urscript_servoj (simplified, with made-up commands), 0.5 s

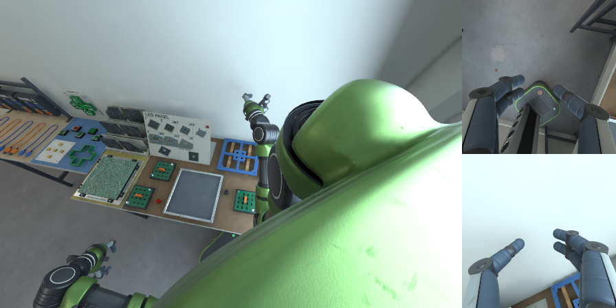R joints 39 -12 141 32 -40 100, 455 -519 1284, 57 -76 -32, -79 -39 -47, 45, tips 0 -32 145, 12 31 147, -12 31 147. L joints 31 -13 121 32 -91 105, 392 358 980, 6 17 -98, 70 -71 -8, 46, tips 0 32 145, 12 -31 147, -12 -31 147. Torso joints 767. Base. Head -41 58. Camera 84 -45 1758, 40 -35 -85, -65 -76 0
right: servoj([0.6845, -0.2122, 2.4696, 0.5517, -0.7030, 1.7537])
right: rq_move(163)
right: set_thumb([0.000, -0.032, 0.145])
right: set_index([0.012, 0.031, 0.147])
right: set_middle([-0.012, 0.031, 0.147])
left: servoj([0.5397, -0.2245, 2.1132, 0.5601, -1.5797, 1.8392])
left: rq_move(163)
left: set_thumb([0.000, 0.032, 0.145])
left: set_index([0.012, -0.031, 0.147])
left: set_middle([-0.012, -0.031, 0.147])
set_torso([0.767])
set_base([0.000, 0.000, 0.0000])
set_head([-0.7125, 1.0105])

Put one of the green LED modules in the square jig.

right: servoj([0.7074, -0.2145, 2.4594, 0.6243, -1.3655, 2.0549])
right: set_index([0.012, 0.031, 0.146])
right: set_middle([-0.012, 0.031, 0.146])
left: servoj([0.6395, -0.2591, 2.1355, 0.6344, -1.5641, 2.0679])
left: rq_move(162)
left: set_thumb([0.000, 0.032, 0.146])
